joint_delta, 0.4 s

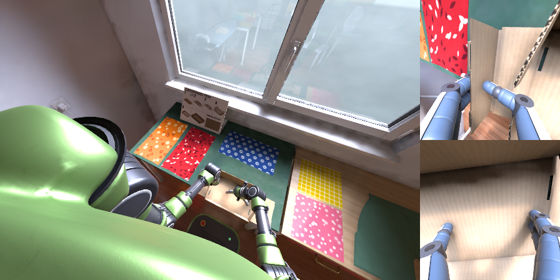R joints -22 -7 79 42 -62 95, 366 -36 16, 1 0 -100, -1 -100 0, 126, tips 0 -75 145, 12 74 146, -12 74 147. L joints -14 -11 90 8 -77 102, 362 210 50, 0 53 -85, 0 -85 -53, 0, tips 0 -4 138, 12 -15 148, -12 -15 148. Torso joints 775. Base. Camera 93 33 1010, 50 25 -83, 45 -89 0

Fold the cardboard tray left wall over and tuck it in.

R503501487507504489491t500502501i500498502m500497501 L461516454463526541500t500483488i500517494m500517494 B500500500
